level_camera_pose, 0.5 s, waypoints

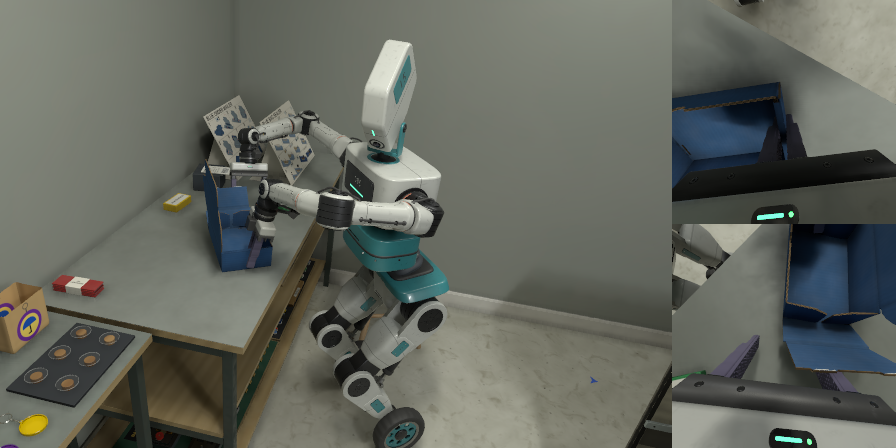R -242 804 1610, 6 93 -37, -94 -7 -32, 91. L -191 839 1312, -23 97 -1, 37 8 -92, 9. Base. Camera 1663, 4 46 89, 100 -9 0
R439701652506593463406493468091 L452710578477597499537508408009 B500500500

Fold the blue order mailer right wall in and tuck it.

R439696642489589455404479482090 L452713578480598493538501407000
